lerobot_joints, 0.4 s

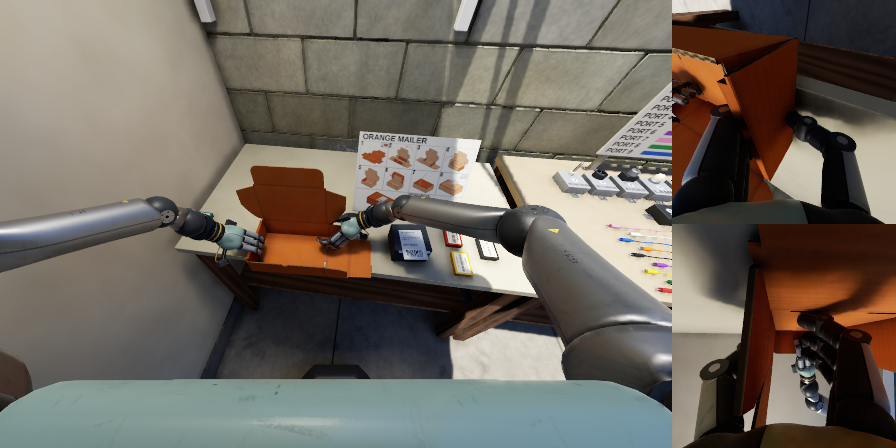R joints 68 26 -103 69 -19 29 -43, 598 42 837, 3 83 -55, -100 -1 -7, 40, tips 0 -30 145, 23 23 145, 0 28 147, -23 28 146. L joints 79 61 -111 93 -34 13 25, 546 277 829, 19 -50 -85, 17 87 -47, 3, tips 0 10 140, 23 -12 146, 0 -11 148, -23 -12 148. Torso joints 774. Base. Head 0 52. Camera 130 2 1494, 62 0 -79, 0 -100 0
{"right_j1.pos": 68.0, "right_j2.pos": 25.6, "right_j3.pos": -103.3, "right_j4.pos": 68.5, "right_j5.pos": -19.3, "right_j6.pos": 29.0, "right_j7.pos": -42.8, "right_grip.pos": 32, "right_thumb_x.pos": 0.0, "right_thumb_y.pos": -29.7, "right_thumb_z.pos": 145.2, "right_index_x.pos": 23.0, "right_index_y.pos": 23.5, "right_index_z.pos": 145.5, "right_middle_x.pos": 0.0, "right_middle_y.pos": 28.3, "right_middle_z.pos": 146.9, "right_ring_x.pos": -23.0, "right_ring_y.pos": 27.5, "right_ring_z.pos": 146.2, "left_j1.pos": 79.3, "left_j2.pos": 61.2, "left_j3.pos": -111.0, "left_j4.pos": 92.6, "left_j5.pos": -34.3, "left_j6.pos": 13.3, "left_j7.pos": 25.1, "left_grip.pos": 3, "left_thumb_x.pos": 0.0, "left_thumb_y.pos": 10.0, "left_thumb_z.pos": 140.3, "left_index_x.pos": 23.0, "left_index_y.pos": -12.4, "left_index_z.pos": 145.9, "left_middle_x.pos": 0.0, "left_middle_y.pos": -11.1, "left_middle_z.pos": 147.8, "left_ring_x.pos": -23.0, "left_ring_y.pos": -11.6, "left_ring_z.pos": 148.2, "t1.pos": 774.4, "forward.pos": 0.0, "left.pos": 0.0, "turn_left.pos": 0.0, "pan.pos": 0.0, "tilt.pos": 51.7}

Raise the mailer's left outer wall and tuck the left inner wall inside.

{"right_j1.pos": 66.3, "right_j2.pos": 29.2, "right_j3.pos": -102.1, "right_j4.pos": 74.8, "right_j5.pos": -17.8, "right_j6.pos": 22.6, "right_j7.pos": -41.5, "right_grip.pos": 32, "right_thumb_x.pos": 0.0, "right_thumb_y.pos": -29.6, "right_thumb_z.pos": 145.3, "right_index_x.pos": 23.0, "right_index_y.pos": 26.6, "right_index_z.pos": 146.6, "right_middle_x.pos": 0.0, "right_middle_y.pos": 28.5, "right_middle_z.pos": 146.4, "right_ring_x.pos": -23.0, "right_ring_y.pos": 27.8, "right_ring_z.pos": 146.2, "left_j1.pos": 79.7, "left_j2.pos": 60.3, "left_j3.pos": -111.4, "left_j4.pos": 91.0, "left_j5.pos": -35.1, "left_j6.pos": 15.6, "left_j7.pos": 22.6, "left_grip.pos": 0, "left_thumb_x.pos": 0.0, "left_thumb_y.pos": 9.0, "left_thumb_z.pos": 141.3, "left_index_x.pos": 23.0, "left_index_y.pos": -10.5, "left_index_z.pos": 144.9, "left_middle_x.pos": 0.0, "left_middle_y.pos": -3.1, "left_middle_z.pos": 144.8, "left_ring_x.pos": -23.0, "left_ring_y.pos": -4.4, "left_ring_z.pos": 145.2, "t1.pos": 774.3, "forward.pos": -0.1, "left.pos": 0.1, "turn_left.pos": 0.0, "pan.pos": 0.0, "tilt.pos": 51.7}
